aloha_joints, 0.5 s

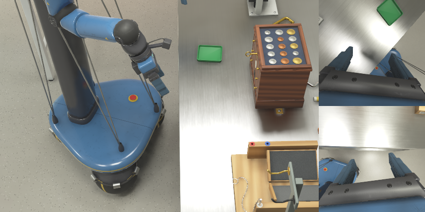R joints 21 -9 122 11 -90 129, 442 -308 130, 42 5 -91, 49 -85 19, 84. L joints -1 -12 124 16 -94 147, 412 146 123, 29 -29 -91, -63 -78 5, 94. Torso joints 802. Camera 875 -1304 1330, -26 58 -77, 94 35 -6
[-0.020, -0.212, 2.163, 0.287, -1.638, 2.559, 1.00, 0.366, -0.157, 2.129, 0.196, -1.577, 2.253, 0.89, 0.802]

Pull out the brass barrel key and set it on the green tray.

[-0.020, -0.212, 2.162, 0.287, -1.638, 2.559, 1.00, 0.175, -0.068, 2.037, 0.300, -1.340, 2.480, 0.44, 0.802]
